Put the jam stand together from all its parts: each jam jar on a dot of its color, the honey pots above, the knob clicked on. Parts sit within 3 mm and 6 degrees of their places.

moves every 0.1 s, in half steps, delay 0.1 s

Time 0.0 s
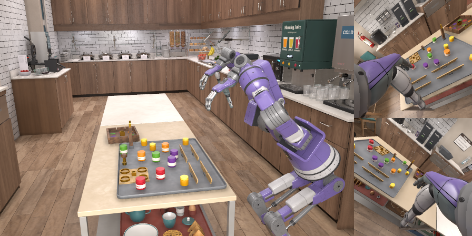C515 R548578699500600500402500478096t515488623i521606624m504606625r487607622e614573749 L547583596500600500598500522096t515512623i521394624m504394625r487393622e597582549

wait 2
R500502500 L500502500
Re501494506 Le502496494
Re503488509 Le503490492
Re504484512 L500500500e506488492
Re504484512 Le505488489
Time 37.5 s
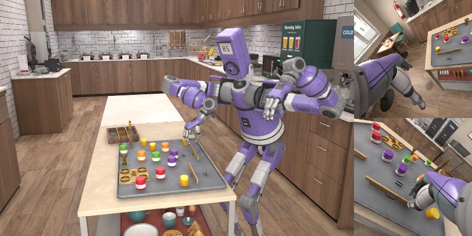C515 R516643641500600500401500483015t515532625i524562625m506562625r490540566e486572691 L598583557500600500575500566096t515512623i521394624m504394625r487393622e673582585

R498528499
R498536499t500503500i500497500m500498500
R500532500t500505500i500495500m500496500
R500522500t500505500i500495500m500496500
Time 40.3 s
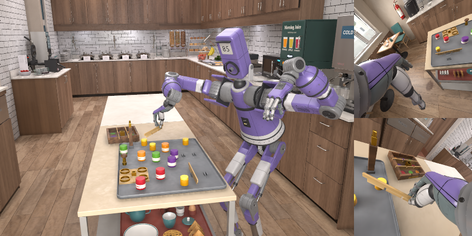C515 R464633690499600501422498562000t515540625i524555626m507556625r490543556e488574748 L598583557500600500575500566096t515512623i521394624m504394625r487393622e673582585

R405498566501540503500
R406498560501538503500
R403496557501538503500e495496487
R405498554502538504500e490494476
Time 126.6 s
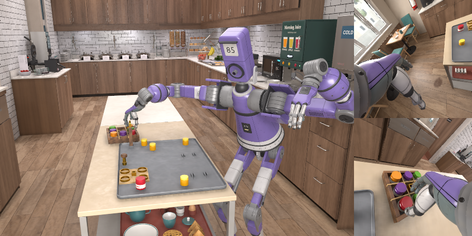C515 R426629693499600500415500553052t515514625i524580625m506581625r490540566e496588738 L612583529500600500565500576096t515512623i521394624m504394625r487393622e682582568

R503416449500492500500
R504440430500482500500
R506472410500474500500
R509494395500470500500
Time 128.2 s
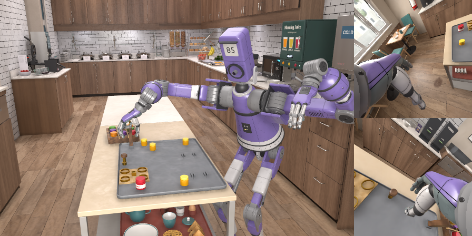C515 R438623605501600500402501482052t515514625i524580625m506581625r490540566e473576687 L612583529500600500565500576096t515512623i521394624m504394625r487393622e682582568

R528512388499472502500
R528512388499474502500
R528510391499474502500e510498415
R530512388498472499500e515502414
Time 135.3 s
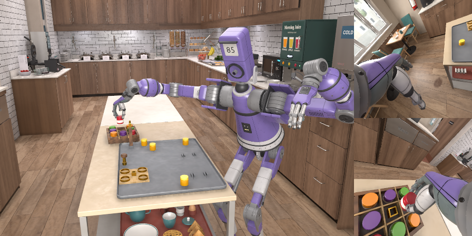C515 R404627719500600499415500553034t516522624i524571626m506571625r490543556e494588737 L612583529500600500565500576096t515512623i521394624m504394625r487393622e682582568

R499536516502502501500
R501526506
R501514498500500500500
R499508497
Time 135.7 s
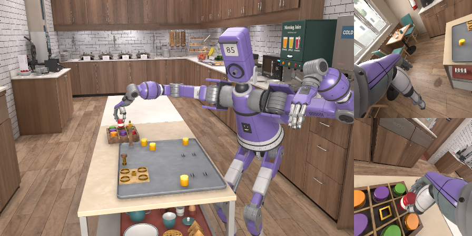C515 R404633721500600500416500554034t516522624i524571626m506571625r490543556e495588738 L612583529500600500565500576096t515512623i521394624m504394625r487393622e682582568

hold
R500500500t500519495i499489497m500492497
hold
hold
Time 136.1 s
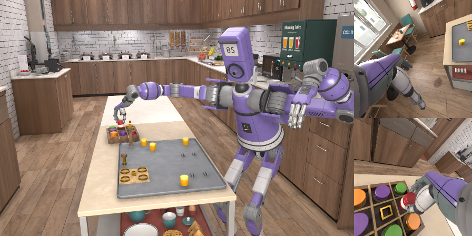C515 R404634721500600500415500553033t515522624i524570625m506571625r490543556e495588737 L612583529500600500565500576096t515512623i521394624m504394625r487393622e682582568

hold
R502508501501500503500
R502516504499500504500
R502530504499500504500
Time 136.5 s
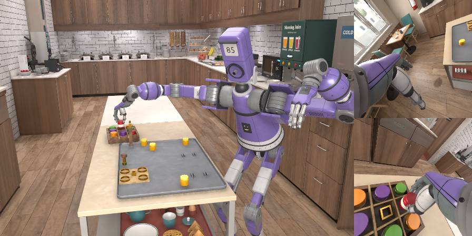C515 R404635721499600500415499553033t514522624i524570625m506571625r490543556e496588738 L612583529500600500565500576096t515512623i521394624m504394625r487393622e682582568

R501538503t503520495
R500534500
R498522499t502515497i499492498m500494498
R500512500t500505499i500497499m500498499
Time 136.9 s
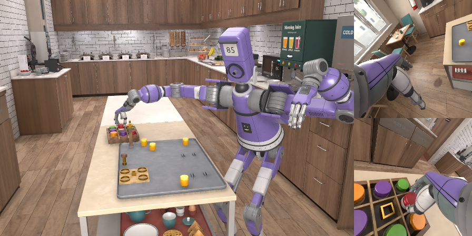C515 R404642721497600500415498553033t515522624i524570625m506571625r490543556e496588738 L612583529500600500565500576096t515512623i521394624m504394625r487393622e682582568

R500506500t499500500i500501500m500501500
Rt499499500i500501500m500501500
Rt500498500i500502500m500502500
Rt500498500i500502500m500502500
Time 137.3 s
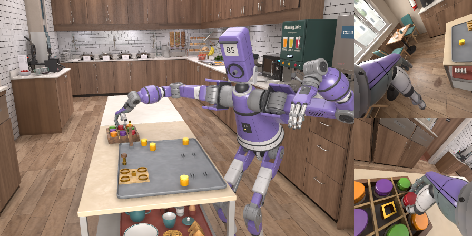C515 R404643721497600500415498553038t515520624i525573625m506573625r490543556e496588738 L612583529500600500565500576096t515512623i521394624m504394625r487393622e682582568

Rt500494500i500507500m500506500r500499502
Rt500495500i499506500r500499505
Rr500499505
Rr500499506
R500492500r500499505
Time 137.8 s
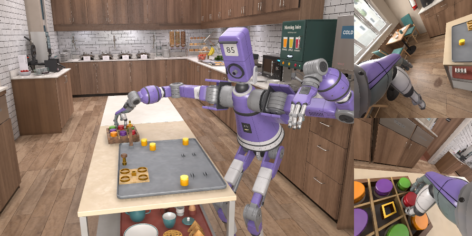C515 R404643721497600500415498553049t514515624i524579625m506579625r490541562e496588738 L612583529500600500565500576096t515512623i521394624m504394625r487393622e682582568

R501482498r500499504
R506468487
R510460475
R514458466r500500501e498504496
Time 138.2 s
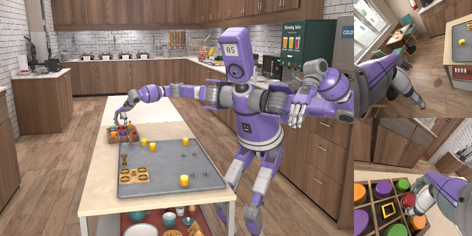C515 R405637719497600500415498553049t514515624i524579625m506579625r490540565e496588739 L612583529500600500565500576096t515512623i521394624m504394625r487393622e682582568

R514462461
R511472469
R507482478
R504492491
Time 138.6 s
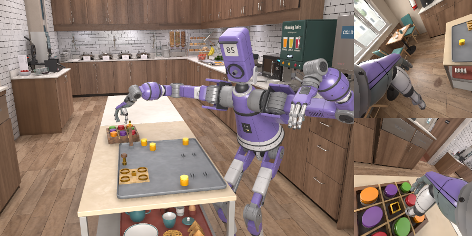C515 R408631713497600500416497553049t514515624i524579625m506579625r490541566e496588738 L613583529500600500565500576096t515512623i521394624m504394625r487393622e682582568

hold
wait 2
Ri500501500m500499500
Rt500494501i498508501m499490497
Rt500484501i495517501m499472479
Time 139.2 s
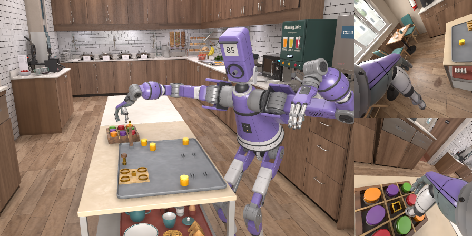C515 R408630712497600500415498553050t514514624i524579625m506578625r490541566e495588738 L612583529500600500565500576096t515512623i521394624m504394625r487393622e682582568

Rt501477500i493522499m500467460
Rt501480498i494516498m501479460
Ri496510497m501492474
Rm501499488
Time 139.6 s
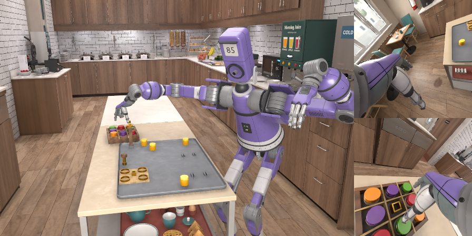C515 R408630712497600500415498553069t515490624i516603625m506544581r490541566e495588738 L612583529500600500565500576096t515512623i521394624m504394625r487393622e682582568

Rm500499494
hold
Ri500496501
R502498494500498500500t500506501i500487502m500500499
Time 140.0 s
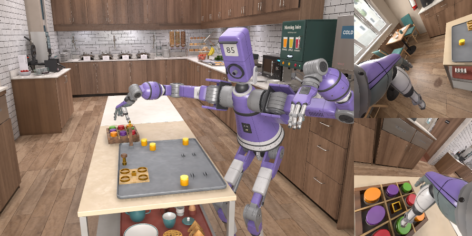C515 R408630712497600500415498553070t515488623i515603624m506544575r490541566e495588738 L612583529500600500565500576096t515512623i521394624m504394625r487393622e682582568

R506492485500494500500t500511501i500482502
R513484470500488500500t500512501i500485501
R519474455500482500500t500512500i500488500
R522468443501478498500t500512500i500489500
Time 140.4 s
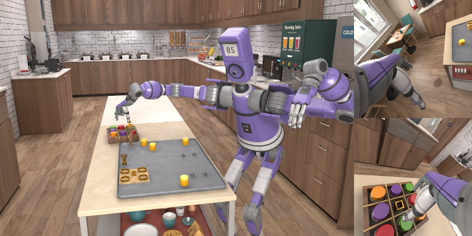C515 R410627706497600500411497546048t515501624i516585626m506544574r490541566e496588738 L612583529500600500565500576096t515512623i521394624m504394625r487393622e682582568

R525466435499474497500t500512500i500489500
R527466431499474497500t500512500i500488500
R527462431501472498500t500511500i500488500
R526462433500474500500t500510500i500495500
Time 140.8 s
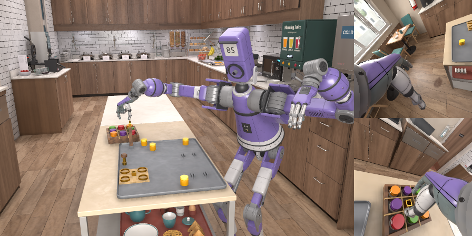C515 R416620692498600500404498529026t515516624i516571626m506544574r490541566e494587737 L612583529500600500565500576096t515512623i521394624m504394625r487393622e682582568

R527464431500474500500t500509500i500496500
R527464431499474497500t500499500i500498500
R526464433499472497500t500504499i500491498m500500499r500500499
R526464433501472498500t499503500i499499500m500500501r500499500
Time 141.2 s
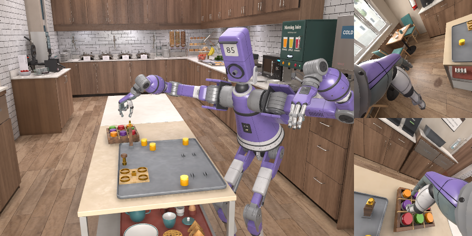C515 R422612678499600500400499510019t515521624i516566625m506544574r490541566e491585733 L612583529500600500565500576096t515512623i521394624m504394625r487393622e682582568

R527464431500472500500t500505500m500500501
R526466433501468498500t500504500m500500501
R523474441499466497500t500502500i500501500
R520486446499476497500r500501500
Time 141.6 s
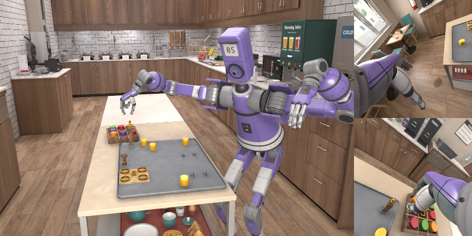C515 R427605664500600500401500487013t515527624i515566626m506543575r490540566e487583729 L612583529500600500565500576096t515512623i521394624m504394625r487393622e682582568

R518504456500490500500
R512516472
R503520488
R498516499
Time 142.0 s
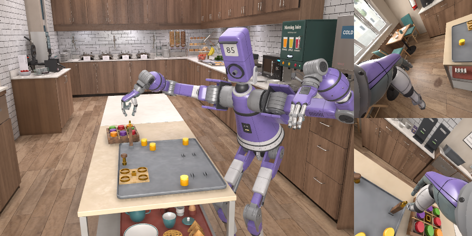C515 R430607658499600500402500482013t515527624i515566625m506543575r490541566e486583726 L612583529500600500565500576096t515512623i521394624m504394625r487393622e682582568

R499510502
hold
hold
R500506500
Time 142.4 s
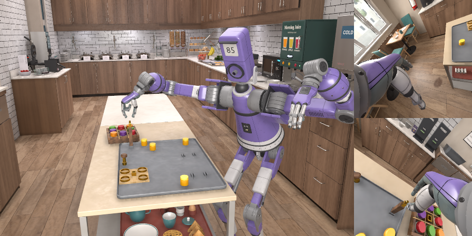C515 R429608658500600500402500482013t515527624i515566625m506543575r490541566e486583727 L612583529500600500565500576096t515512623i521394624m504394625r487393622e682582568

R500516500498500499500
R502530501
R502538501
R500542500
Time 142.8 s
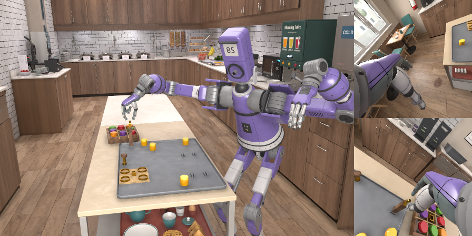C515 R430614658500600500402500482013t515527624i515566625m506543575r490541566e487584728 L612583529500600500565500576096t515512623i521394624m504394625r487393622e682582568

R500542500t500503500i500497500
R500532500t500505500i500495500
R500522500i500495500
R500512500t500504500i501494500
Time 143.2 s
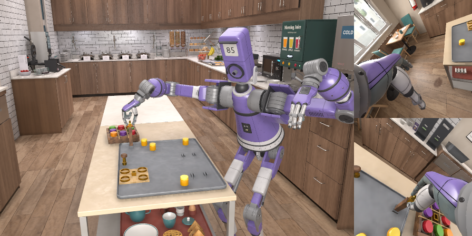C515 R430621658500600500402500482006t515531624i515562626m506543575r490541566e488585729 L612583529500600500565500576096t515512623i521394624m504394625r487393622e682582568

Rt500504500i501495500
Rt500504500i501494500
Rt500502500i500498500
R500498500t500505498i500494497m500500499r500500499
